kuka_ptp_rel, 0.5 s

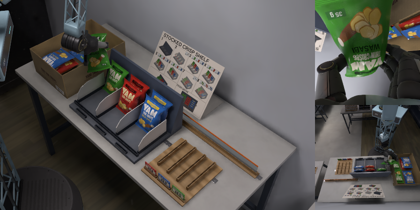R joints -25 61 2 132 -34 -59 -109, 499 370 249, 31 70 -64, -94 31 -11, 77, tips 0 -53 176, 30 47 178, 0 48 178, -30 46 178. Torso joints 872. Base. Camera 553 -1256 1472, 11 69 -72, 99 -16 0

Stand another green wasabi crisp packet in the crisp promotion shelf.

PTP_REL {A1 14.01, A2 16.22, A3 2.64, A4 -1.17, A5 -2.33, A6 -27.27, A7 2.64}
GRIP(74.8)
